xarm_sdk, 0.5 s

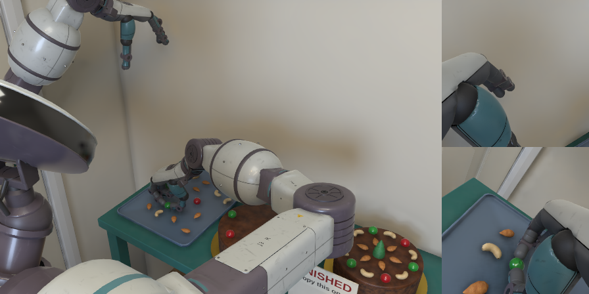R 702 231 855, 0 5 -100, 0 100 5, 5, tips 24 38 132, 27 74 135, 9 54 89. L 790 345 1289, 22 -1 -98, -97 12 -22, 119, tips 22 14 152, 30 -130 154, 6 -130 154. Camera -131 -520 1726, 71 48 -52, 55 -84 -2
right.set_servo_cartesian([701.8, 231.4, 854.7, 177.3, 0.0, -179.7])
right.set_gripper_position(37)
right.move_thumb(24.0, 38.3, 132.4)
right.move_index(26.8, 73.9, 134.7)
right.move_middle(8.8, 53.7, 88.8)
left.set_servo_cartesian([790.4, 344.8, 1289.3, -167.2, 1.1, -96.8])
left.set_gripper_position(850)
left.move_thumb(21.5, 13.7, 151.9)
left.move_index(29.9, -129.7, 153.6)
left.move_middle(5.8, -130.2, 154.5)

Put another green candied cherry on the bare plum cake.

right.set_servo_cartesian([699.4, 220.5, 882.8, 177.3, 0.0, -177.9])
right.set_gripper_position(0)
right.move_thumb(25.0, 41.3, 131.9)
right.move_index(27.3, 69.6, 134.0)
right.move_middle(8.8, 53.9, 82.1)
left.set_servo_cartesian([790.2, 344.8, 1289.3, -167.2, 1.1, -96.8])
